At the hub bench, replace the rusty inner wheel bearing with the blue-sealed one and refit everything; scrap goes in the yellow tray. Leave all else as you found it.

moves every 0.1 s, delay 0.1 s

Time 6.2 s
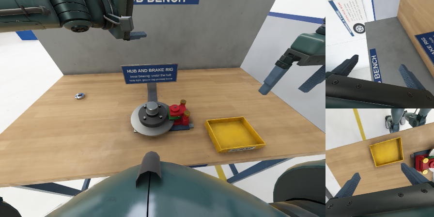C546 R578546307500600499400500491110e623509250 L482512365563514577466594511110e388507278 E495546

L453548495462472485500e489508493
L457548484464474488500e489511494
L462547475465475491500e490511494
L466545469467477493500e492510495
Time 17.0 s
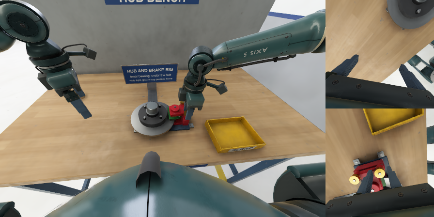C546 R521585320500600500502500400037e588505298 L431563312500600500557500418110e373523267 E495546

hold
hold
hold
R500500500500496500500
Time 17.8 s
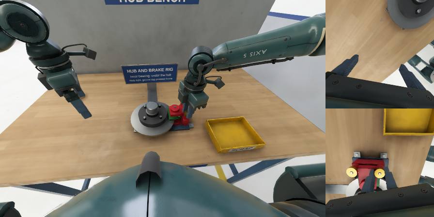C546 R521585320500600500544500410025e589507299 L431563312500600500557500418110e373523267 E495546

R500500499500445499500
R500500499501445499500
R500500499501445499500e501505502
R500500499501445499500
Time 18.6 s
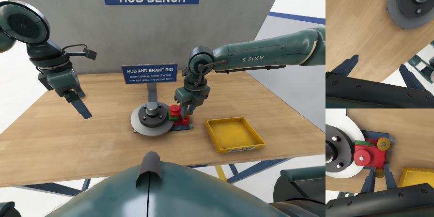C546 R520585320499600499586501552025e592515300 L431563312500600500557500418110e373523267 E495546

R501500499501445498500
R501500499502445498500
R501500499502446499500
R501500499502446499500e499503501
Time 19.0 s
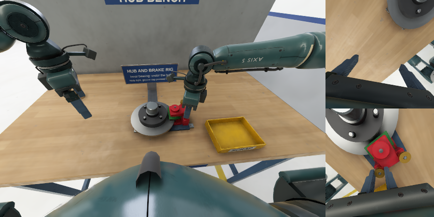C546 R520585320499600499519501598025e592517301 L430563312500600500557500418110e373523267 E495546

R501500499502445499500
R501500499502445499500
R501500500502445500500
R501500500502445500500e500502500
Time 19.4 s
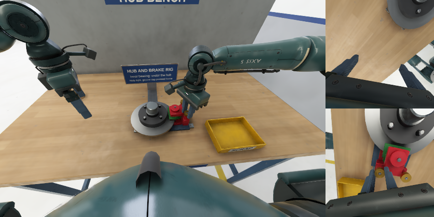C546 R520585320500600498450501586025e593520301 L431563312500600500557500418110e373523267 E495546

R501500500502446500500
R500500500502446500500
R500500500501445500500
R500500500501445500500e502504500
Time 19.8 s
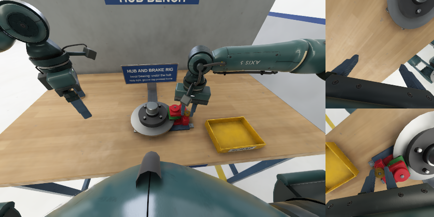C546 R521585320501600499402501522025e593522302 L431563312500600500557500418110e373523267 E495546

R500500500501445500500
R500500500501445500500
R500500500501446500500e501504500
R500500499501450500500
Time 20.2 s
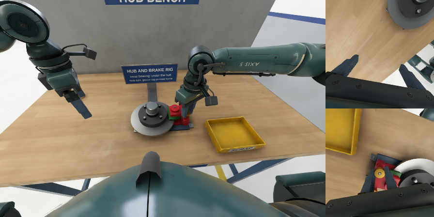C546 R521585320500600500425500434025e593524302 L431563312500600500557500418110e373523267 E495546

R500500499501468500500
hold
hold
hold
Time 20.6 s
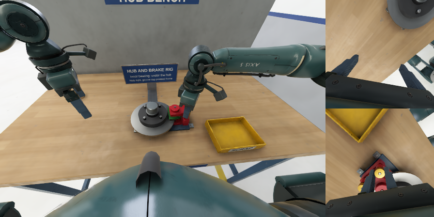C546 R521585320500600500455500411025e593525302 L430563312500600500557500418110e373523267 E495546

R500500499501523500517e500495499
R500500499501547500500
R500500500501555501500
R500500501500555501500e500495499
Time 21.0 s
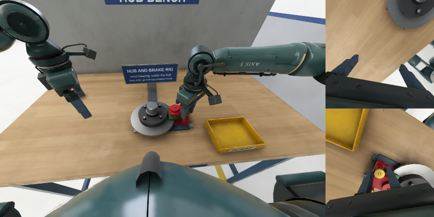C546 R521585320501600500428500431035e593524302 L431563312500600500557500418110e373523267 E495546

R500500500500555501500
R500500500500556500500
R500500500500555500500e499494499
R500500500500555501500
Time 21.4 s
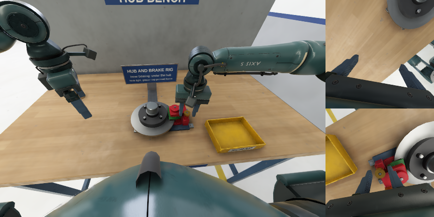C546 R521585320500600500402500518042e593522302 L431563312500600500557500418110e373523267 E495546

R500500500500555501500
R500500500500555501500e498493499
R500500500500555500500
R500500500500555500500
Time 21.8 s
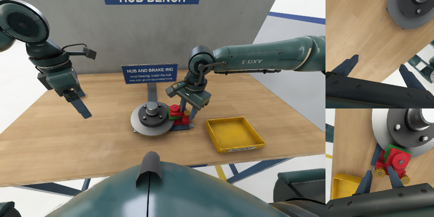C546 R521585320500600500447500585042e593520301 L430563312500600500557500418110e373523267 E495546

R500499501500555501500
R500500500500555501500e499493498
R500500500500555501500
R499500500500555500500
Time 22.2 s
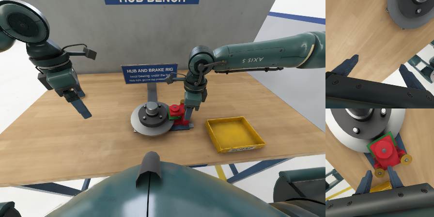C546 R521585320500600500528500596042e592517301 L430563312500600500557500418110e373523267 E495546

R500500500500555500500e498492499
R500500500500555501500
R500500500500555501500
R500500500500555501500e498492498
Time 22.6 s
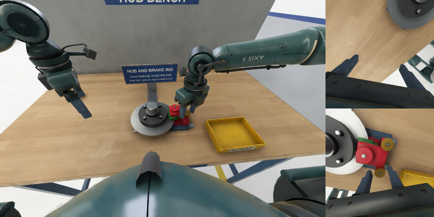C546 R521585320500600500590500544042e591514300 L431563312500600500557500418110e373523267 E495546

R500499500500555500500
R500500500500555500500
R500500500500555501500e497492498
R500500500500555501500
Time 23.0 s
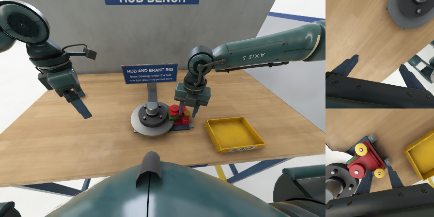C546 R521585320500600500593500462042e590511300 L431563312500600500557500418110e373523267 E495546

R500500500500555501500
R500500500500551501472e496490497
R501500500499532500500
R500499500500507500500
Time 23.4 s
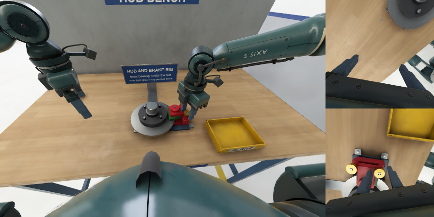C546 R521585320500600501540501409036e589507299 L430563312500600500557500418110e373523267 E495546

R500500500500478500500
R500500499500456499500
R500500499500447499500
R500500499500444499500
